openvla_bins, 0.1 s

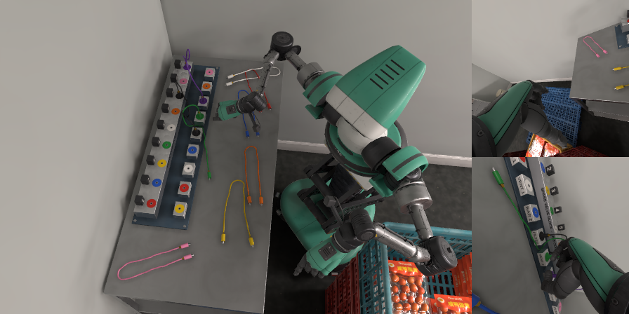R -50 -174 1624, -17 1 98, -96 24 -17, 12, tips 17 28 107, 17 66 108, 6 44 74, -10 41 66, -22 39 60. L 224 306 1090, 2 52 86, 86 -45 25, 72, tips 15 12 123, 16 -105 124, 6 -43 74, -10 -40 66, -22 -39 60. Base. Camera 1412, -2 -52 -86

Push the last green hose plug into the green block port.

126 139 120 115 133 128 32 128 128 128 128 128 128 128 128 128 128 128 128 128 128 128 128 128 128 128 128 128 190 128 128 128 128 128 128 128 128 128 128 128 128 128 128 128 128 128 128
